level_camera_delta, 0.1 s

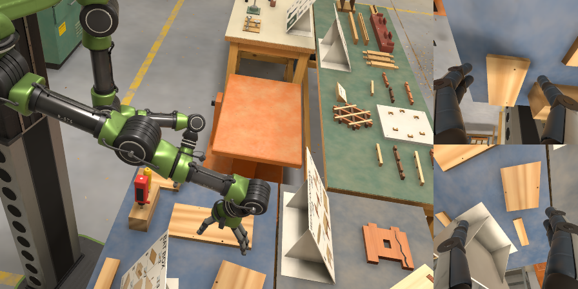R 118 1065 834, 0 100 0, 92 0 -38, 126, tips 0 -75 146, 12 74 147, -12 74 147. L -41 1267 1321, -20 98 2, -12 0 -99, 111, tips 0 64 145, 12 -64 146, -12 -64 146. Base. Camera 2108, 6 64 77, 100 -9 0

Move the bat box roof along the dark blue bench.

R500500500500500500500 L447503510501503500501t500501500i500500500m500500500
